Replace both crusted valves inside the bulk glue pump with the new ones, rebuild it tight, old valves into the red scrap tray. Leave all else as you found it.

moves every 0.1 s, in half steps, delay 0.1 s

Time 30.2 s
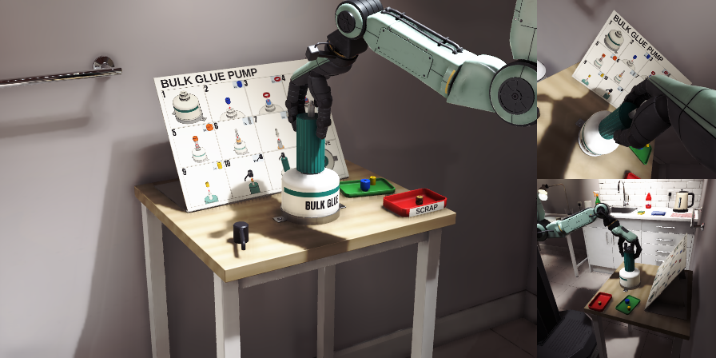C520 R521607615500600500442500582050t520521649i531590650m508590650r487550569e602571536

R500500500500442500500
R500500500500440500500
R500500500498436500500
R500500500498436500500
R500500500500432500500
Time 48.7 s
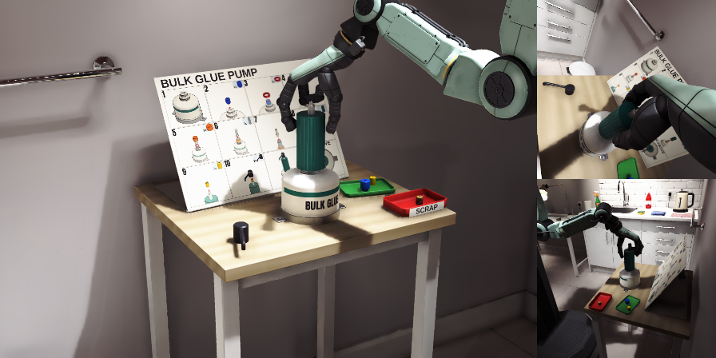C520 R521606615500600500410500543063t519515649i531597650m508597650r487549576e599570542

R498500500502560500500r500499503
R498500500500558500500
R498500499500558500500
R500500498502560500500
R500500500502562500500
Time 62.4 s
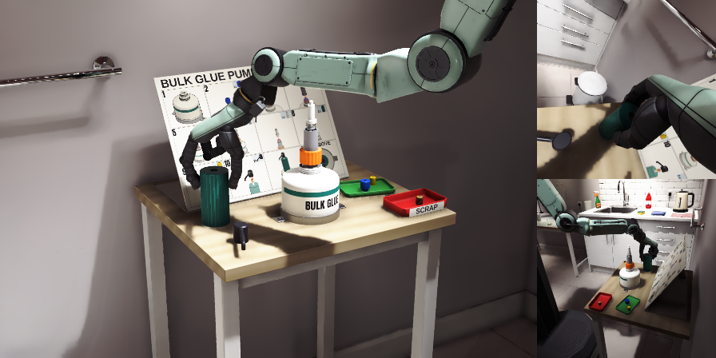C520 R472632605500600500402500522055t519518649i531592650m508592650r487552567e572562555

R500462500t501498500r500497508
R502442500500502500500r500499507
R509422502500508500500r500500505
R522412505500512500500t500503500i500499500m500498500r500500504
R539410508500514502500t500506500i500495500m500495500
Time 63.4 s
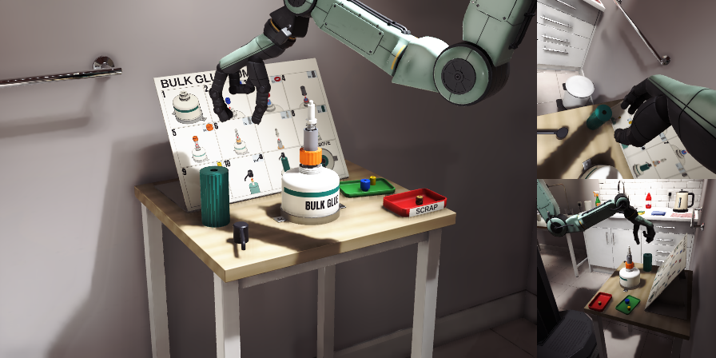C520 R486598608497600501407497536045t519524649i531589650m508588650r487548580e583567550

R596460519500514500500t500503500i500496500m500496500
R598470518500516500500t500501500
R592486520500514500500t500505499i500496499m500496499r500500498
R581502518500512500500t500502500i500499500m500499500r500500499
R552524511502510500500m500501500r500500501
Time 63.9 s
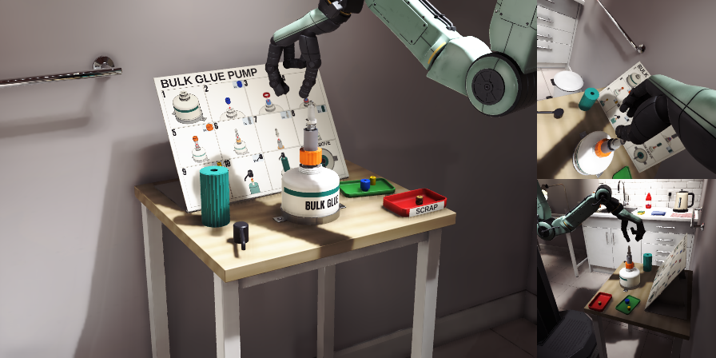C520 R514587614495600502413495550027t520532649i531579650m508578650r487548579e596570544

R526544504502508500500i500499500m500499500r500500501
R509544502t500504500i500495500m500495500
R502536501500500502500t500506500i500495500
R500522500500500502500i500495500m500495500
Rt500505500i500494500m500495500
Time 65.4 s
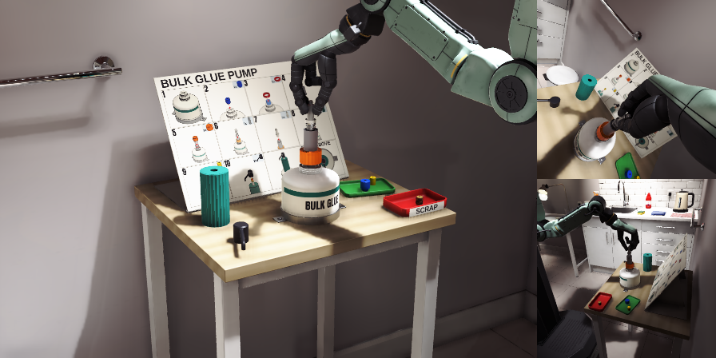C520 R521596615494600504416493554003t520545648i531566650m508567650r487548576e602571537

Rr500500497
Ri499494498r500501497
R500498500r500501497
R500484500
R498468500500502500500t500511496m500494497r500501497
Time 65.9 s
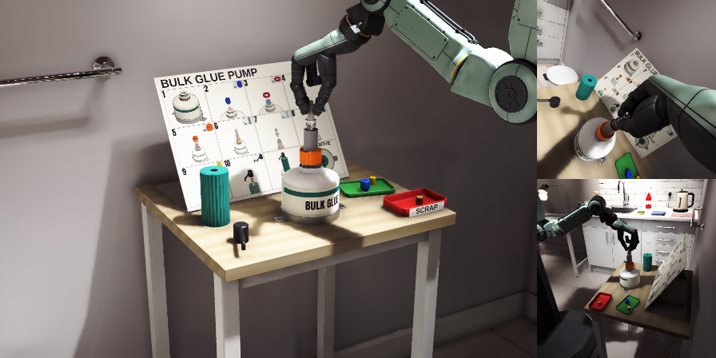C520 R521596615494600504416493554003t520544649i531566650m508567650r487549571e602571537

R490460502500508500500
R476460504500512500500
R453488510500516498500r500502499
R431520514500518498500
R425552515500522500500
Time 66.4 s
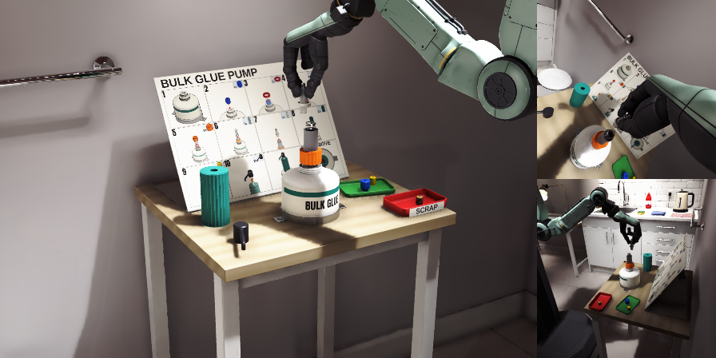C520 R516588617495600504421493562002t520544648i531565650m508567650r487551568e597570542

R427572515500524502500
R437586512502524501500
R447592510502526501500
R454598508500526502500
R462602506500524502500
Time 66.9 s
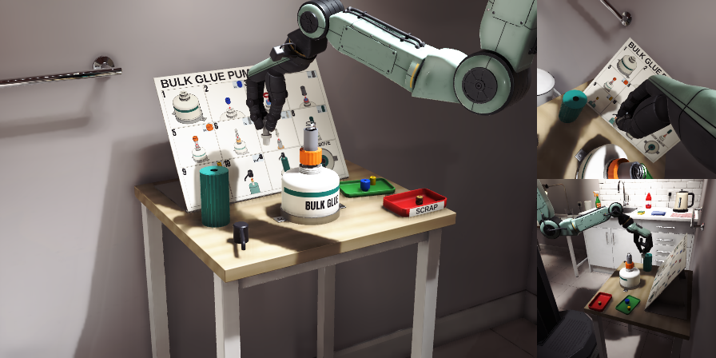C520 R497608620496600505437494578002t520544648i531565650m508567650r487552568e589569545

R472604505502524501500
R482602503502524500500
R490586501502520501500
R498566500500516502500
R502546500
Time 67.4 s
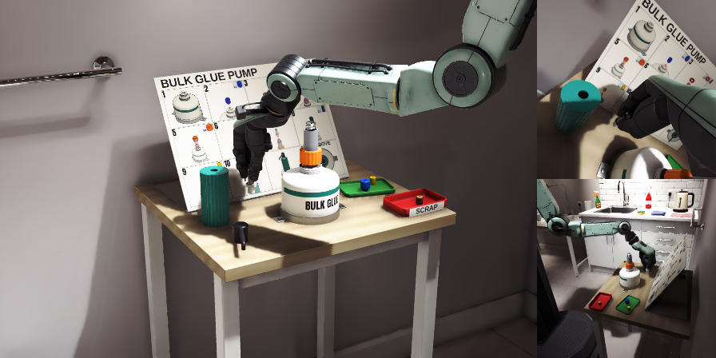C520 R490633622498600506455494589002t520544648i531565650m508567650r487552568e581566548

R502530500500504500500
R502516500
R500504500
hold
hold
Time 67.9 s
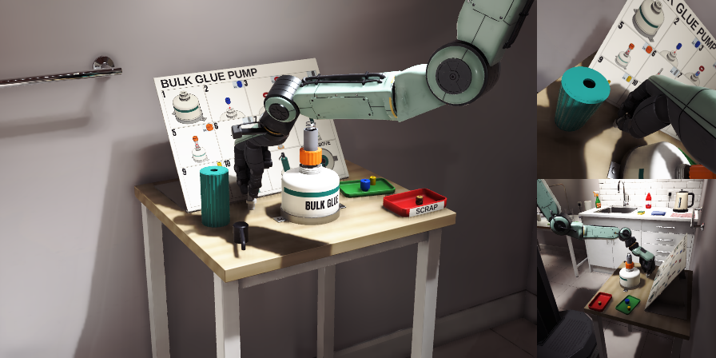C520 R490642622497600506460494592002t520544648i531565650m508567650r487552568e579566548

R500500500500498500500t500506498i499497499m500497499
R500500500500496500500t500501500i500499500m500499500
Rt500499500i500501500m500501500
hold
Ri500501500m500501500
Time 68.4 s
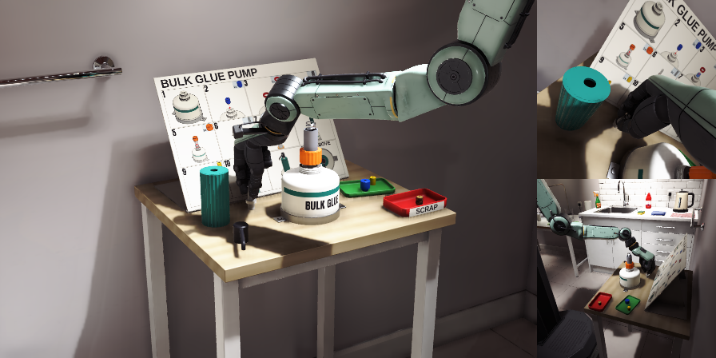C520 R490642622497600506459493591005t520543649i531566650m508567650r487552568e579566548

Rt500499500i500502500m500501500
Rt500495500i500505500m500505500
R500492500500502500500t500491499i500511499m500510499r500498505
R500478500t500499500i499503500m500503500r500499506
R500456500500504500500t499499500i499502500m500501500r500499506
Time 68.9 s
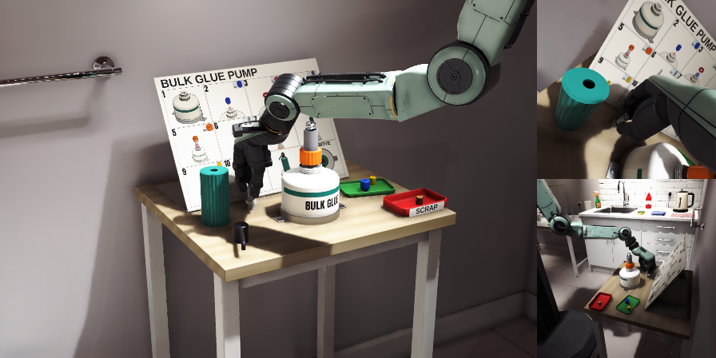C520 R490641622497600506460493591019t520536648i531574650m508575649r487551571e579566548

R504436499t499497500i500503500m500502500r500499506
R514416497500504500500t500492500i500507500m500507500r500498505
R523406494500506500500t500494500i500507500m500507500r500498504
R537406493500506498500r500499502
R549410491500506498500
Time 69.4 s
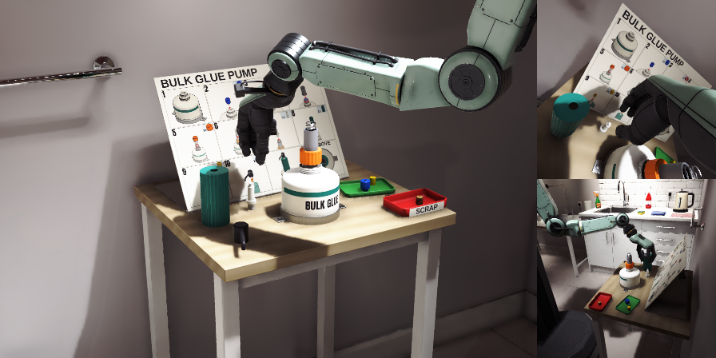C520 R494620621497600507464493593031t520531648i531581650m508581650r487548579e583567546

R561418488498506499500
R571428486498506499500
R578442484500506498500
R580458484500504498500
R566486485498504499500
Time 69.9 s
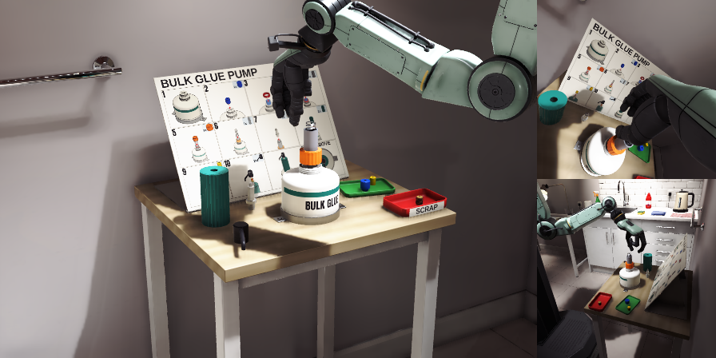C520 R513600617497600506469493595032t519531648i531582650m508582650r487548579e594570540

R547512490t500502500i500498500m500499500
R524528496500502498500t500505500i500495500m500495500
R506530500500502498500
R500520500t500504500i500495500m500495500
Rt500503500i500495500m500495500
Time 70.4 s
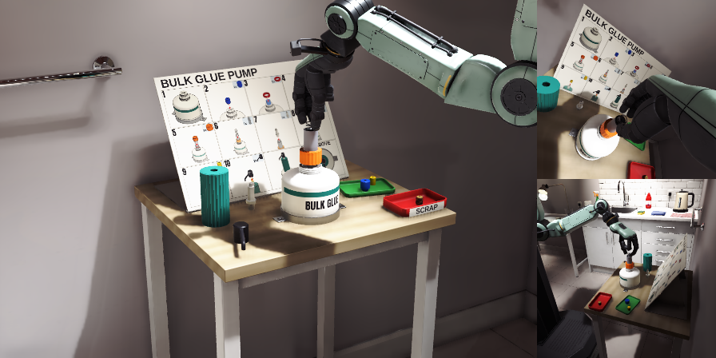C520 R521604615498600505471495595023t520535648i531577650m508577650r487548579e602571535

Rt500503500i500495500m500495500
Rt500503500i500495500m500495500
Rt500504500i500495500m500495500
Rt500499500i500499500m500495500
Rt500503499i500498499m500499499
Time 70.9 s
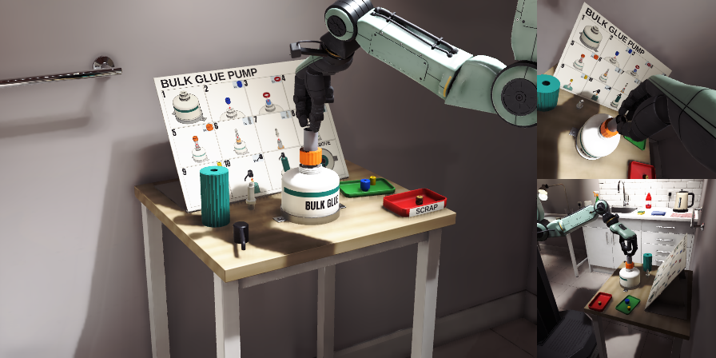C520 R521604615498600505471495596014t520538649i531571651m508570650r487548579e602571535

Rt501508498i499497499m500499499r500500498
Rt501512497i499495498m500498498r500500496
Rt501510497m500496498
Rt501510497i499494498m500495498r500500496
Rr500500497
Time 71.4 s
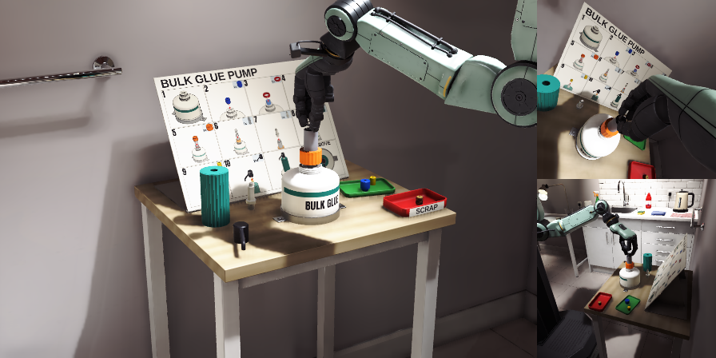C520 R521604615498600505471495596012t520539648i531571650m508570650r487548576e602571535

Rr500500497
Rr500501497
R500496500t501511497i499494498r500501497
R500480500r500501497
R500464500m500495498r500501497
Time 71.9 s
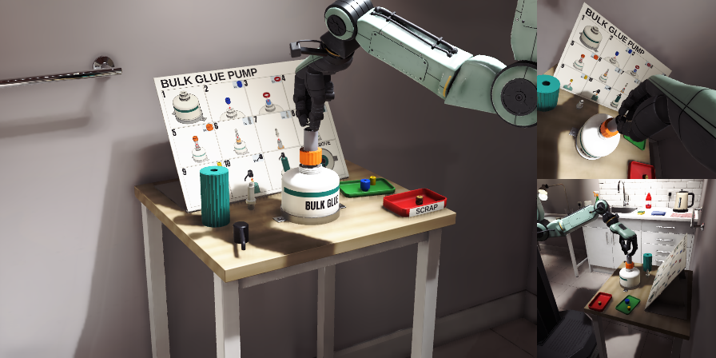C520 R521604615498600505471495596012t520539648i531570650m508570650r487549571e602571535

R500454500500502500500
R500448502500508500500
R508442500500514500500r500502499
R520442497500518498500
R542468493500522498500
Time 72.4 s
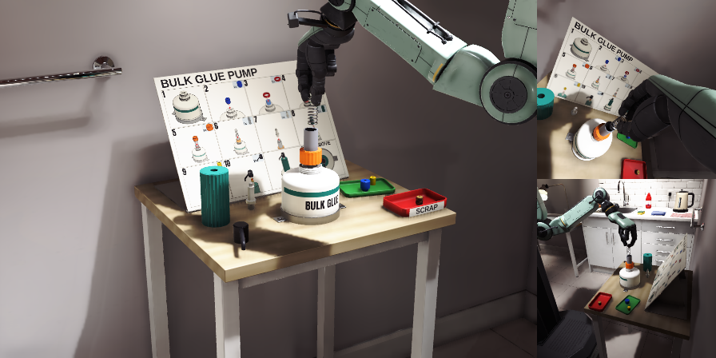C520 R523589615498600506478494597012t520539648i531570650m509570650r487551567e598571537

R562504490500524500500
R572544490500528500500
R572570490500532498500
R562588492500532498500
R550596493500532500500
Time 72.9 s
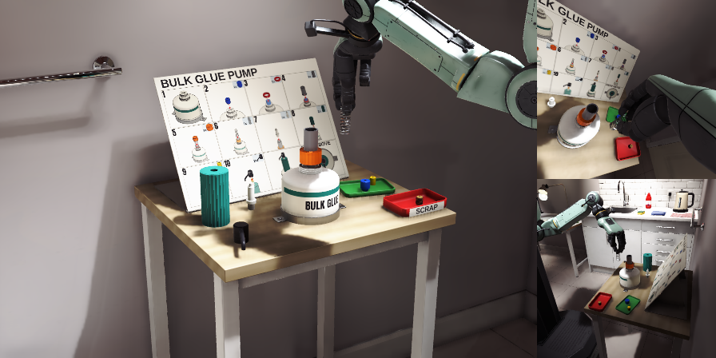C520 R540597612500600505505495600012t520539648i531570650m509570650r487552567e606571532

R542600493500532500500
R533602493500532498500
R526602495500532498500
R518600497502532500500
R508582498502526500500
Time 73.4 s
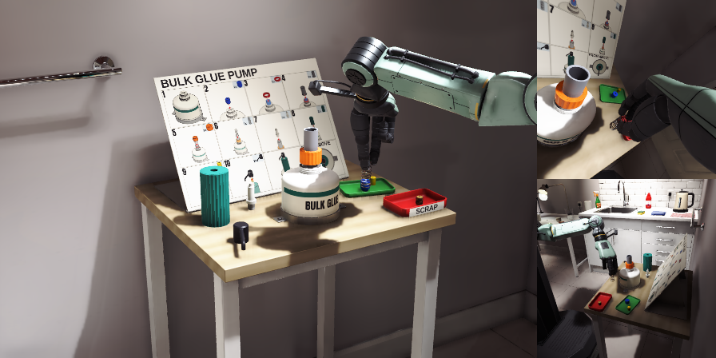C520 R549623611502600505532495594012t520539648i531570650m509570650r487552567e612571527

R502560500500518500500
R500542500500510500500
R502528500500504500500
hold
R500502500
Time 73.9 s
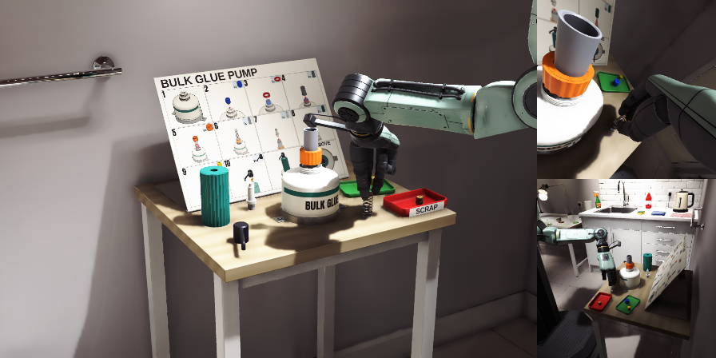C520 R551640611503600505547494588012t520539648i531570650m509570650r487552567e608571530

hold
hold
R500500500500498500500t501508498i499495499m499496498
Rt500503499i500498499m500499499
R500500500500498500500t500499500i500501500m500501500
hold
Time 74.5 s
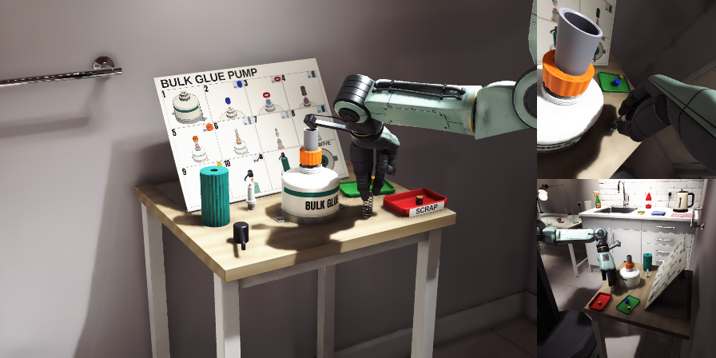C520 R551640611503600505546494589013t520539648i531570650m508570649r487552567e608571530

Rt500499500i500501500m500501500
Ri500501500m500501500
Rt500497500i500503500m500503500
R500492500500502500500t500493500i500508500m500508500r500498503
R500482500500504500500t500499500i500502500m500502500r500497507
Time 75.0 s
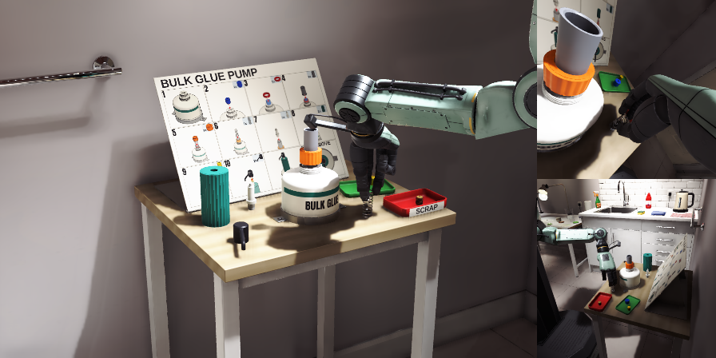C520 R551640611503600505546494589019t519536648i531574650m508574650r487552567e609571530

R498464500500506500500t500498500i500503500m500503500r500497508
R494442501500506500500t500496500i499505500m500505500r500499507
R484422502498508500500t500491500i499509500m500509500r500500505
R474412505498510500500t500489500i500510500m500511500r500500504
R462410506498510499500t500489500i500511500m500511500
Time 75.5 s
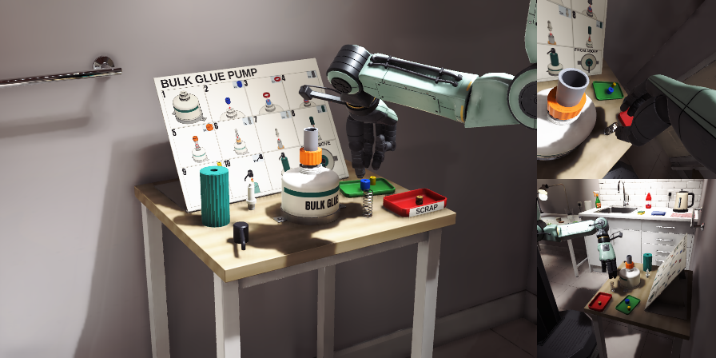C520 R548624611502600505551495586038t519527648i530584650m508584650r487549578e607571531

R451412509498510499500
R441420511498510500500t500497500
R435432511498510500500
R435448511498504500500
R435464511498496500500
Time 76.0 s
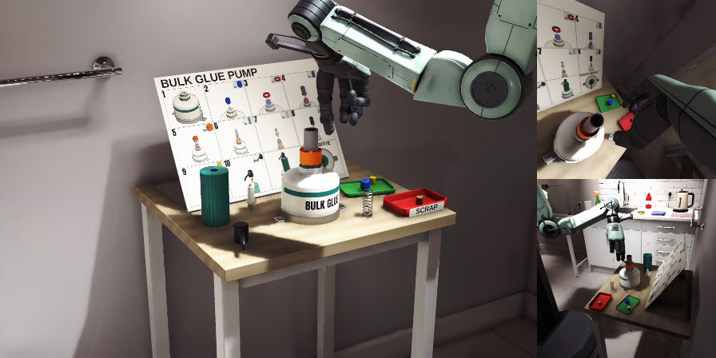C520 R533602614502600503559496581055t519519648i531593650m508593650r487549580e590569541

R444488508496498501500
R456512507497506503500
R474536505499512502500
R488554503499514502500
R496566501499512502500
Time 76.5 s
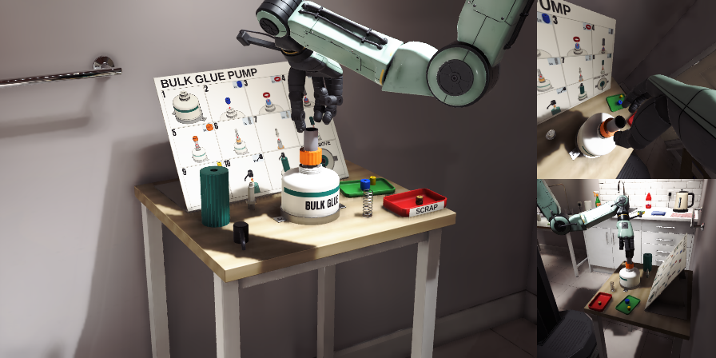C520 R521605615501600501563498578055t519519648i531593650m508593650r487549580e578566547

R500570500499508502500t500502500i500499500m500499500
R502558500500506502500t500506500i500495500m500496500
R502540500500504500500m500495500
R500522500t500504500i500495500m500495500
Rt500503500i500495500m500495500
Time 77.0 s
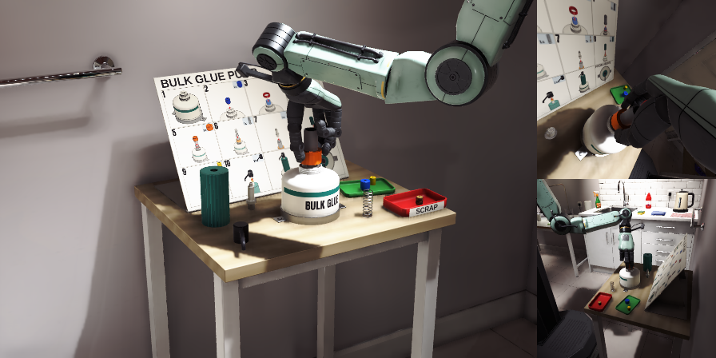C520 R521620615501600500568499573046t519524648i531588650m508589650r487549580e578566547

R500500500500500502500t500503500i500495500m500495500
Rt500503500i500495500m500495500
Rt500499500i500495500m499500500
Rt500503499i500498499m500498499
Rt501515497i499493498m500493498r500500497
Rt502522495i499490497m500490497r500500496
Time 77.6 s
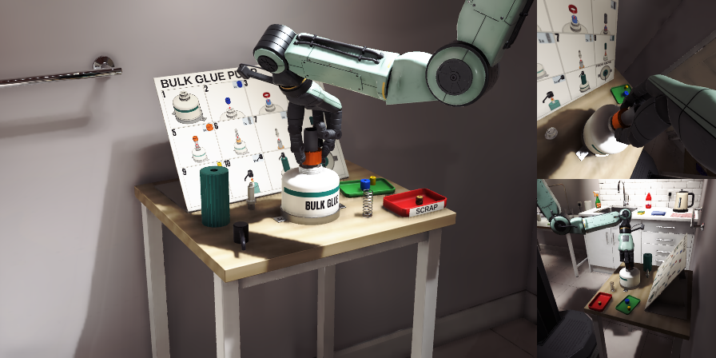C520 R521621616500600500568500573039t519525648i531583650m508584650r487549580e578566547

hold
Rt502521495i499489498m499490497r500500497
R500498500t502522495m499489497r500500497
Rr500500497
Rt502523495i498488497r500501497
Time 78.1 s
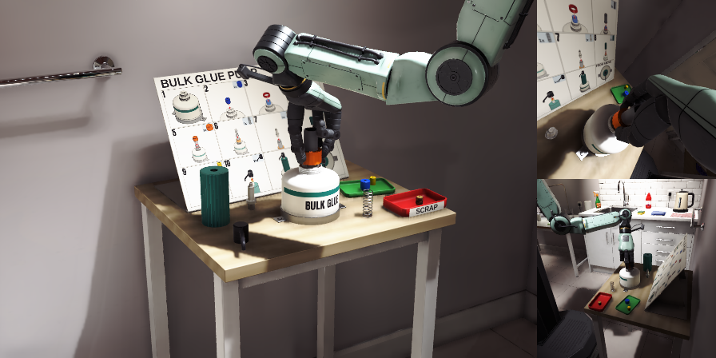C520 R521621615500600500568500573035t520528648i531582650m508582649r487549574e578566547

Rt502523494m500489496r500501497
Rt502524494r500501497
R500500500500496500500t502525493i498487496r500501497
R500500500500486500500m500488496
R500498500500460500500t502527492i498486496r500501498
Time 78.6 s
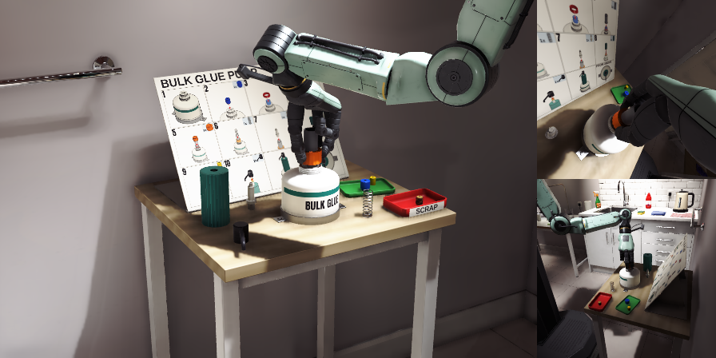C520 R521621615500600500567500574035t520528648i531582650m508582650r487550569e578566547

R500500500500432500500t501529491i498485496m500487495r500501499
R498498500500420500500
R498498500500422502500t498529491
R498500500500426502500
R500498500500432502500
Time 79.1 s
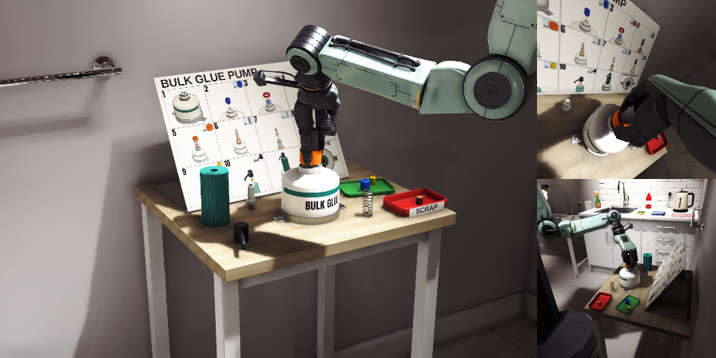C520 R521621615500600500515500599035t521529648i530582650m507582650r487551568e593570539

R502498500500440502500
R500500500500442500500
R500498500500444500500
R502498500500446502500
R500500500500448500500
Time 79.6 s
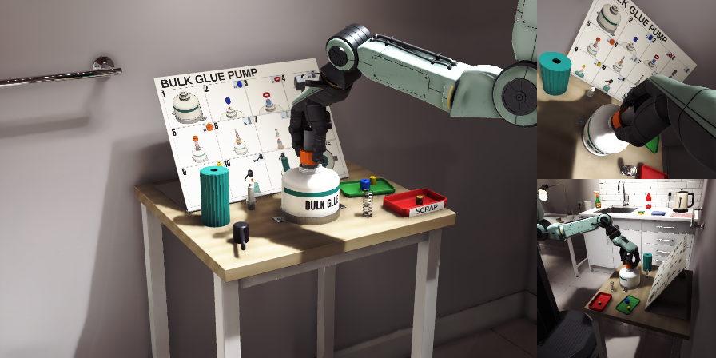C520 R521620615500600500461501592035t519529648i530582650m507583650r487551568e603571534

R500500500500448500500
R500498502500446500500
R500498502500446500500
R500500500500446500500
R500500500500444500500
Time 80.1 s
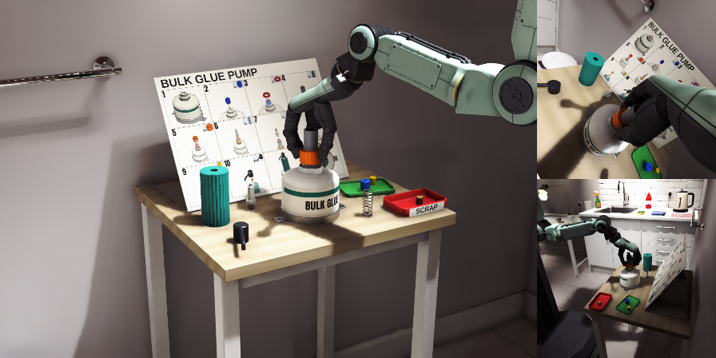C520 R521620615500600500417500556035t519529648i531582650m507582650r487551568e603571536

R500498502498442500500
R500500502498438499500
R500500500500434498500
R500500500500426500500
R500500500498420500500
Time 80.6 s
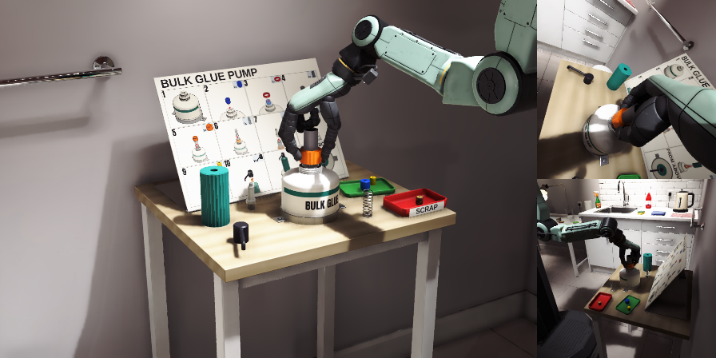C520 R521620615500600500400500502035t519529648i531582650m507583650r487551568e597570547

R500500500498416499500
R498500500500412498500
R498498500500432498500
R500498500500468498500
hold
